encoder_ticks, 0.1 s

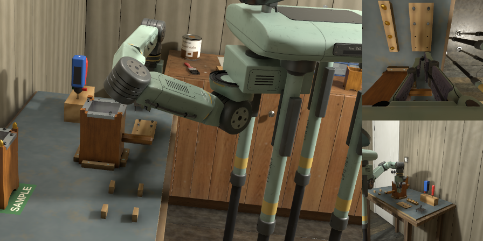R joints -25 109 64 134 59 94 -9, 425 -228 147, 0 -1 -100, -97 26 0, 8. Torso joints 619. Base. Camera 743 1423 816, -24 -89 -39, -97 21 10
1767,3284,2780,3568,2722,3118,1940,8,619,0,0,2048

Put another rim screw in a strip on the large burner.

1721,3289,2711,3524,2672,3185,1994,0,618,0,0,2048
